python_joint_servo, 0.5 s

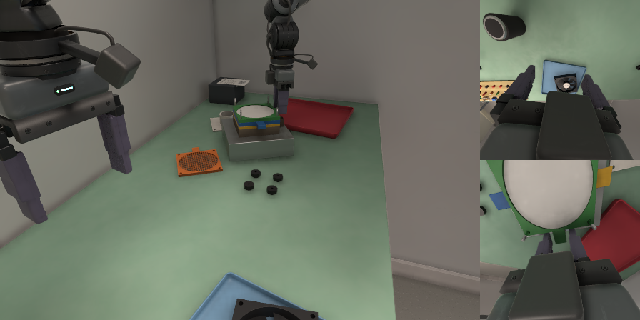R joints 60 60 -97 113 -64 -26 96, 334 -294 122, 0 0 -100, 67 -75 0, 35. L joints -58 87 42 139 -80 -14 135, 251 390 269, 0 0 -100, 0 -100 0, 94. Torso joints 745. Base. Camera -49 531 453, 47 -73 -50, -84 -54 -2
right.servo_j([1.042, 1.047, -1.684, 1.974, -1.119, -0.457, 1.676])
right.gripper.move(0.035)
left.servo_j([-1.019, 1.512, 0.729, 2.419, -1.399, -0.238, 2.353])
left.gripper.move(0.094)
torso.move(0.745)
base.move(0.000, 0.000, 0.000)

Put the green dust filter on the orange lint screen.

right.gripper.move(0.000)
